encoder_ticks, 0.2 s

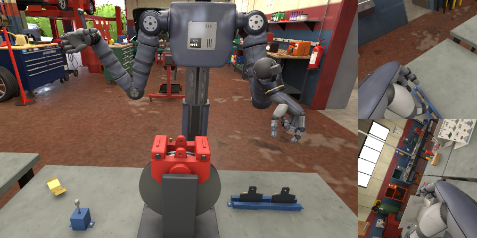R joints 0 14 82 136 86 -89 76, 323 -448 538, 76 64 13, 65 -72 -24, 96, tips 15 -12 123, 21 106 124, 4 106 125, -13 107 122, -28 104 102. L joints 16 12 -14 117 -16 -106 91, 529 248 271, 38 -22 -90, -26 -96 12, 24, tips 15 -19 125, 15 -74 126, 6 -43 74, -10 -40 66, -22 -39 60. Torso joints 842. Base. Camera 1110 -53 568, -92 -4 -40, -5 100 2
2051,2204,2978,3599,3028,1037,2911,96,15,-12,123,21,106,124,4,106,125,-13,107,122,-28,104,102,2227,2182,1884,3377,1866,841,3086,24,15,-19,125,15,-74,126,6,-43,74,-10,-40,66,-22,-39,60,842,0,0,2048

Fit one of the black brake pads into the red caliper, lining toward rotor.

2052,2203,2977,3600,3028,1037,2912,96,15,-12,123,21,106,124,4,106,125,-13,107,122,-28,104,102,2265,2165,1871,3272,1829,799,3093,24,15,-19,125,15,-74,126,6,-43,74,-10,-40,65,-21,-39,60,842,0,0,2048
